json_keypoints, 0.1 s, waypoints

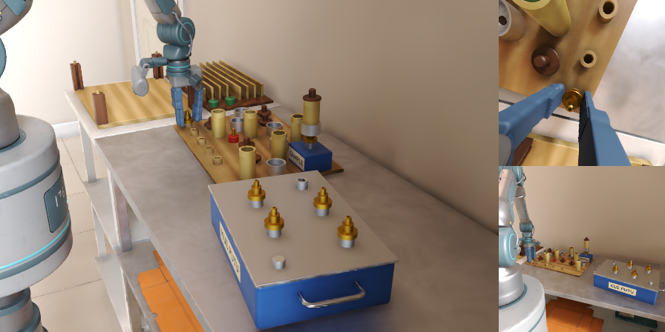R 416 416 31, 1 0 -100, -94 -34 -1, 30. Base. Camera 456 -1042 572, 9 90 -43, 99 -10 -1
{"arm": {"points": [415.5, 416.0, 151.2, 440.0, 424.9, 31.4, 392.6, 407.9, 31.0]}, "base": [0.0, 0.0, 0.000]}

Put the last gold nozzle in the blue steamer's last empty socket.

{"arm": {"points": [414.8, 415.4, 156.5, 425.8, 419.5, 36.6, 405.6, 412.3, 36.4]}, "base": [0.3, 0.1, 0.000]}
